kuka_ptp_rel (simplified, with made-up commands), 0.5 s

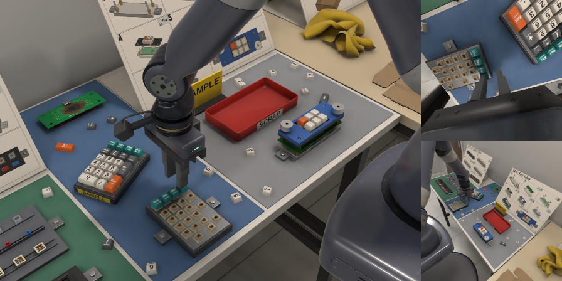R joints -25 48 97 -2 34 125, 444 174 847, 2 -1 -100, 99 -15 2, 24. Torso joints 540. Base. Camera -10 604 1477, 49 -57 -66, -76 -65 0

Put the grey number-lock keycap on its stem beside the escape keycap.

PTP_REL {A1 1.85, A2 -0.21, A3 -6.58, A4 -0.78, A5 7.47, A6 3.34}
GRIP(28.0)
